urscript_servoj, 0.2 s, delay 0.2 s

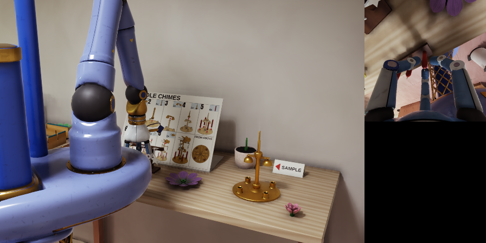R joints -53 27 -14 142 29 13 133, 272 181 87, -1 -1 -100, -51 -86 1, 22, tips 0 -20 145, 17 10 145, -15 9 145. Torso joints 584. Base. Camera -286 -985 598, 52 81 -27, 85 -53 1
servoj([-0.9336, 0.4757, -0.2428, 2.4860, 0.5104, 0.2291, 2.3262])
rq_move(215)
set_thumb([0.000, -0.020, 0.145])
set_index([0.017, 0.010, 0.145])
set_middle([-0.015, 0.009, 0.145])
set_torso([0.584])
set_base([0.000, 0.000, 0.0000])

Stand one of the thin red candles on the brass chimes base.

servoj([-0.9140, 0.4865, -0.2222, 2.4861, 0.5222, 0.2125, 2.3125])
rq_move(208)
set_thumb([0.000, -0.021, 0.146])
set_index([0.018, 0.010, 0.147])
set_middle([-0.019, 0.010, 0.146])
